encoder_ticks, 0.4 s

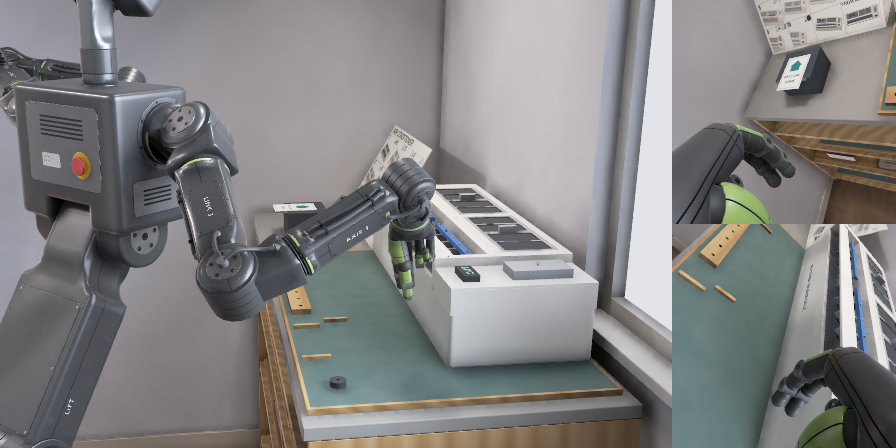R joints -44 41 77 109 94 -94 -61, 190 -547 175, 8 -10 -99, 81 58 0, 36, tips 15 21 124, 24 73 125, 7 72 125, -10 40 66, -22 39 59. L joints 123 71 -119 136 65 -69 69, 408 249 249, 1 1 -100, -100 1 -1, 47, tips 15 -16 125, 24 -78 126, 6 -78 126, -10 -40 66, -21 -39 59. Torso joints 450. Base. Camera -948 -1238 639, 78 57 -26, 60 -80 1
1543,2515,2924,3292,3119,973,1351,36,15,21,124,24,73,125,7,72,125,-10,40,66,-22,39,59,3451,2852,698,3590,2784,1264,2839,47,15,-16,125,24,-78,126,6,-78,126,-10,-40,66,-21,-39,59,450,0,0,2048

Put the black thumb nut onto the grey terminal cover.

1501,2341,2932,3367,3105,959,1305,37,15,20,124,24,72,125,7,72,125,-10,41,66,-21,39,59,3452,2852,698,3590,2783,1264,2839,47,15,-15,125,24,-79,126,6,-79,126,-10,-41,66,-21,-39,59,450,0,0,2048
